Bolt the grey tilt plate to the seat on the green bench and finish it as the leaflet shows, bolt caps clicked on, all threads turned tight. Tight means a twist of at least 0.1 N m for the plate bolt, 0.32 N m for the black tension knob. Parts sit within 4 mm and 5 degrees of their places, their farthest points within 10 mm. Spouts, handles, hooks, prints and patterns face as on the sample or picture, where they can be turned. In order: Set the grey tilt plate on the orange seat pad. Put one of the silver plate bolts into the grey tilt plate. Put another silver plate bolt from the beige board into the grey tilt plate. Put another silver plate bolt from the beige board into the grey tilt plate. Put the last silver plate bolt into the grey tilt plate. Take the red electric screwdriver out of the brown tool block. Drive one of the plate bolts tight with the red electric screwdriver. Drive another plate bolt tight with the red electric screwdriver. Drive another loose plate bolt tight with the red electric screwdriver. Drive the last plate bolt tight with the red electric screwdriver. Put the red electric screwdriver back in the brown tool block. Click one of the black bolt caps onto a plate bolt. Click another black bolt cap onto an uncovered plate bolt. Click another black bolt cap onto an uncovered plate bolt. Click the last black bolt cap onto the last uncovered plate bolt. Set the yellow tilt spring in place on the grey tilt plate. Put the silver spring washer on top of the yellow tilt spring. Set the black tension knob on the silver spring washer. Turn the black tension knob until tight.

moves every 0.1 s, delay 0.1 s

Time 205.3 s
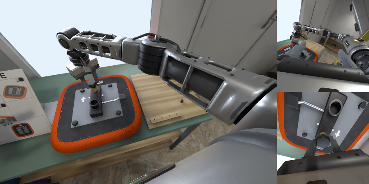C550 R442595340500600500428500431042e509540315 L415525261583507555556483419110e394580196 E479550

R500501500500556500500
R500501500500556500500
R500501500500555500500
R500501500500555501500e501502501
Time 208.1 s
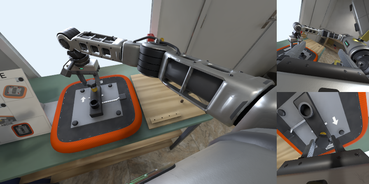C550 R442595340500600500402500481055e509542314 L415525261583507555556483419110e394580196 E479550

R500500500500447500500e500495501
R500500500500448500500
R500500500500448500500
R500500500500448500500
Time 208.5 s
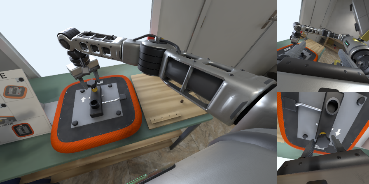C550 R442596341500600500436500423055e509541315 L415525261583507555556483419110e395580196 E479550

R500500500500447500500
R500500500501447500500
R500500500501448500500e501495502
R500500500500448500500
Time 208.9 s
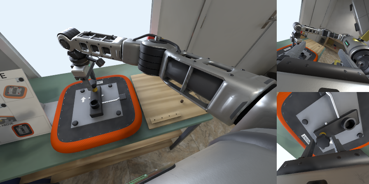C550 R442596340500600500511500401055e509541315 L415525261583507555556483419110e395580196 E479550

R500500500500447500500
R500500499500447500500
R500500500500448500500
R500500500500448500500
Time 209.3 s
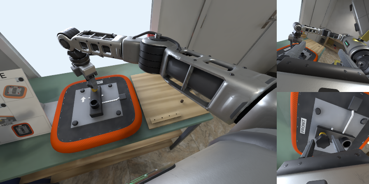C550 R442595340500600500578500438055e509539315 L415525261583507555556483419110e394580196 E479550

R499500500500447500500
R500500500501459500500e501497501
R500500500501481500500
R500500500500495500500
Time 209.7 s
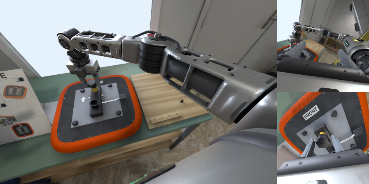C550 R442596340500600500600500498055e509539315 L415525261583507555556483419110e395580196 E479550

hold
R500500500500500500485
R500500500500501500500
hold
R500500500
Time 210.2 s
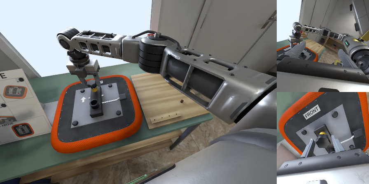C550 R442596340500600500600500500055e509539315 L415526261583507555556483419110e395580196 E479550

hold
hold
hold
hold
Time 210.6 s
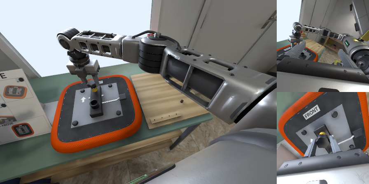C550 R442596340500600500600500499042e509539315 L415526261583507555556483419110e395580196 E479550

R500500500500512500500
R500500500500532500500
R500500500500547500500
R500500500500552500500e501500500
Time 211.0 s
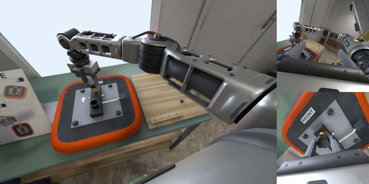C550 R442596340500600500595500468042e509539315 L415526261583507555556483419110e395580196 E479550

R500500500500553500500
R500500500500553500500
R500500500500552501500
R500500500500552501500
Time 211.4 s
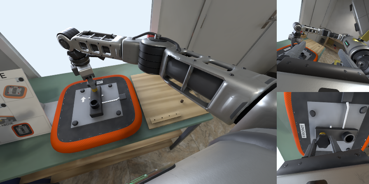C550 R442596340500600500544500410042e509540315 L415525261583507555556482419110e395580196 E479550

R500500500500553500500e499499500
R500500500500553500500
R500500500499552500500
R500500500499552500500
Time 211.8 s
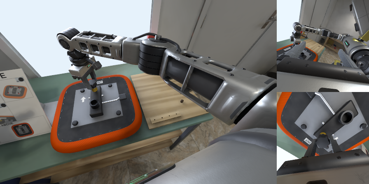C550 R442596340500600500467500406042e509540315 L415525261583507555556483419110e394580196 E479550

R500500500500553500500
R500500500500553500500e501500500
R500500500500552500500
R500500500500552500500
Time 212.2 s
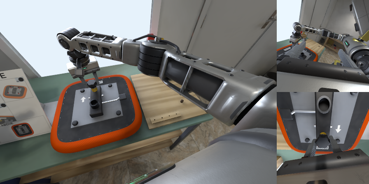C550 R442596340500600500406500466042e509541315 L415525261583507555556483419110e394580196 E479550

R500500500500553500500
R500500500500553500500
R500500500500552501500
R500500500500552501500e501502501
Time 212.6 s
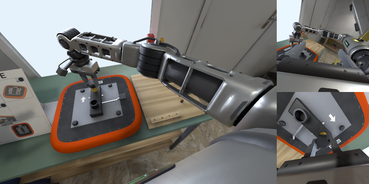C550 R442596340500600500406500534042e509543314 L415525261583507555556483419110e394580196 E479550

R500500500499553500500
R500500500500553500500
R500500500500553500500
R500500500500553500496e500502499
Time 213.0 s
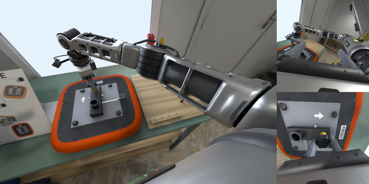C550 R442596340500600500457500590044e509544314 L415525261583507555556482419110e395580196 E479550

R500500500500542500500
R500500500500521500500
hold
hold
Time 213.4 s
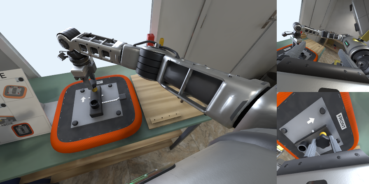C550 R442596340500600500502500600043e508545313 L415525261583507555556482419110e395580196 E479550

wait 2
R500501500500502500521
hold
R500500500
hold
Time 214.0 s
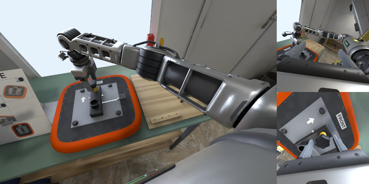C550 R442596340500600500503500600064e508545313 L415525261583507555556483419110e394580196 E479550

R500493500
R500482500
R500473500502498502540
R502471499505493506540
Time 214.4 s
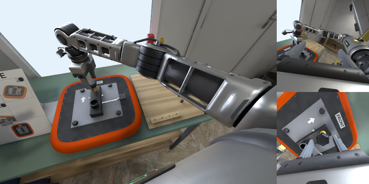C550 R442591340500600500503500600064e508543314 L415525261583507555556483419110e394580196 E479550

R504471498508490509540e527496517
R504470497509490509513
R503470497509490508500
R502473498508491507500
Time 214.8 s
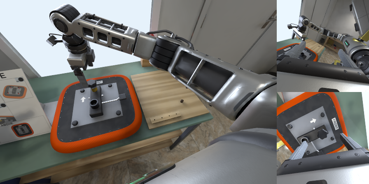C550 R443577339486598512490487599110e518541320 L415525261583507555556483419110e394580196 E479550

R502478498507492506500
R502483499506494504500
R501489499503496503500
R500495500
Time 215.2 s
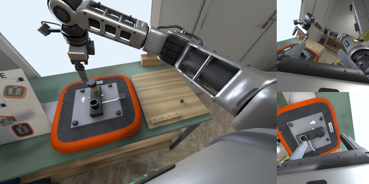C550 R444568339477595519481476595110e524539323 L415525261583507555556483419110e394580196 E479550

R499499500500500500500
hold
hold
hold
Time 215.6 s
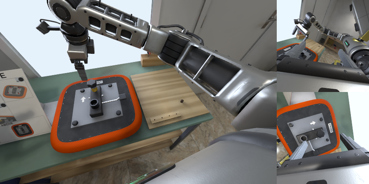C550 R444568339476595519481476595110e525539323 L415525261583507555556483419110e394580196 E479550

hold
hold
hold
hold
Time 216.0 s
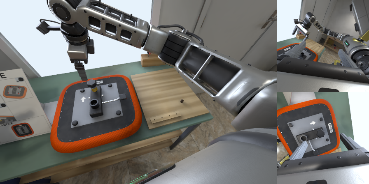C550 R444568339476595519481476595110e525539323 L415525261583507555556483419110e394580196 E479550

hold
hold
hold
hold
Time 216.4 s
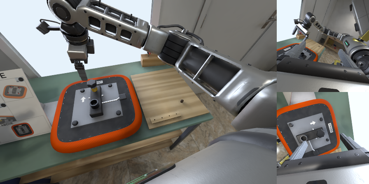C550 R444568339476595519481476595110e525539323 L415525261583507555556483419110e394580196 E479550

done
